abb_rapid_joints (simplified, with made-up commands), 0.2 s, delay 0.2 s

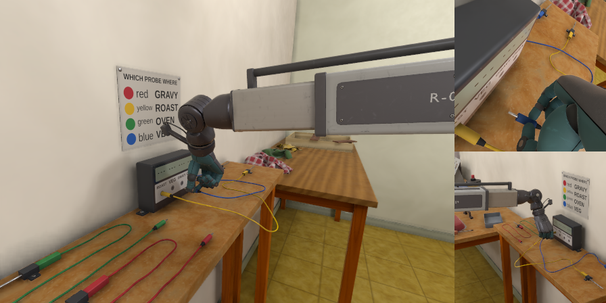R joints -22 84 127 -22 -77 95, 670 193 42, 2 29 -96, 40 -88 -26, 0, tips 18 37 104, 19 57 104, 7 33 70, -8 29 65, -16 31 56. Torso joints 708. Base. Camera 180 510 293, 74 -64 -22, -65 -76 3
MoveAbsJ [-21.9,83.6,126.8,-22.1,-76.9,95.1], v10, fine, tool0;
g_MoveTo 0.0;
Set_thumb [18.2,36.8,104.1];
Set_index [19.0,56.8,103.8];
Set_middle [6.9,32.6,70.2];
Set_ring [-7.8,28.6,64.9];
Set_little [-16.4,30.8,56.5];
Set_torso [708.1];
Set_base [0.0,0.0,0.0];

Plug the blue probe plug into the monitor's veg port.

MoveAbsJ [-22.0,83.6,132.0,-21.9,-77.6,95.8], v150, fine, tool0;
g_MoveTo 0.5;
Set_thumb [18.1,41.7,101.0];
Set_index [20.3,50.3,100.2];
Set_middle [6.9,32.7,70.3];
Set_ring [-8.1,28.4,63.4];
Set_little [-15.8,30.9,57.3];
Set_base [-0.1,-0.1,0.0];
